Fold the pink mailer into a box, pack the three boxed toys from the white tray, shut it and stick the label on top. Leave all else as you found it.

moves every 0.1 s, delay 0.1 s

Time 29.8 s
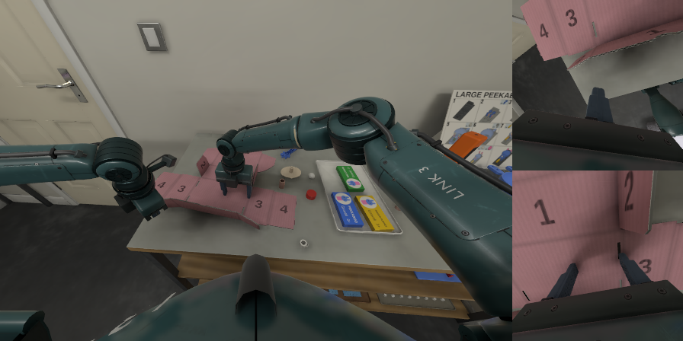C543 R483621346500600501599500486076e543536310 L432601315481597515572524435000e378530273 E500543

L490519517502507497500
L492529517
L499535514501502499500
L503534512e508508515
L501528510501500499500
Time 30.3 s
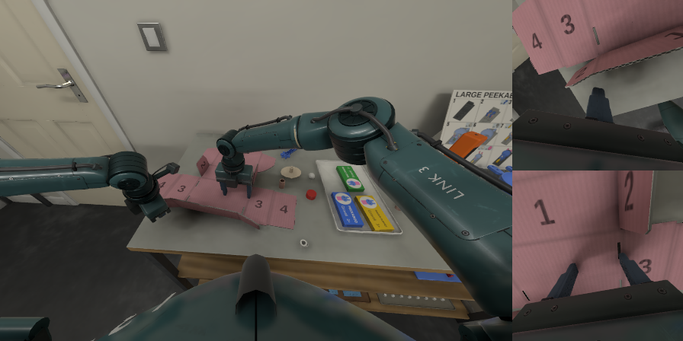C543 R483621346500600501599500486076e543536310 L429615322484597518568524431000e379535275 E500543

L494515514503500494500
L487506520505501489500
L487500525504502485500
L492500527501502484500
L499500529497502485500
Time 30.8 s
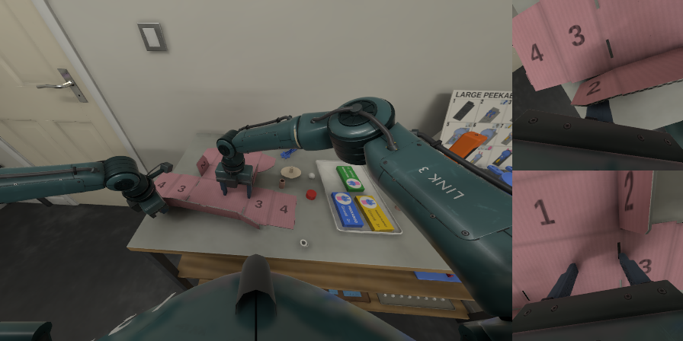C543 R483621346500600501599500486076e543536310 L425619332504597523570514430000e375538270 E500543

L505500529493502486500
L513499527490502488500
L518500523488502491500
L524500517486502494500e526501535
L527500511485502498500e529499535
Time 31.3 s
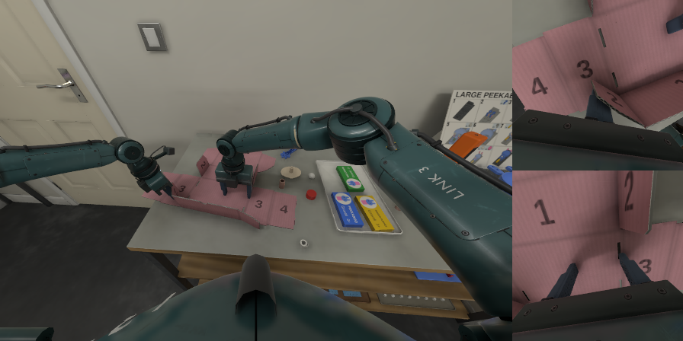C543 R483621346500600501599500486076e543536310 L431619344523597504568487428000e383539282 E500543

L529500504485501503500
L529501498485501506500
L526501490487502508500
L523501484489502508500
L518501479492501507500
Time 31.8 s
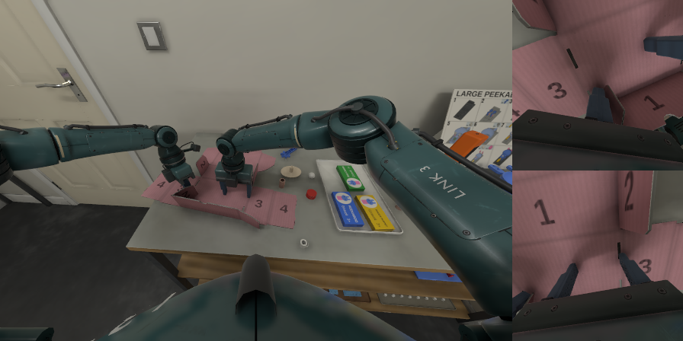C543 R483621346500600501599500486076e543536310 L445618342513597479568476431000e398538297 E500543

L512501479494501506500
L501501496499500501500
R501505498 L492501515503499496500e497501498
R501487498 L482501523507499493500e489501492
R501466498500500500460 L477501520511499492500e480502485
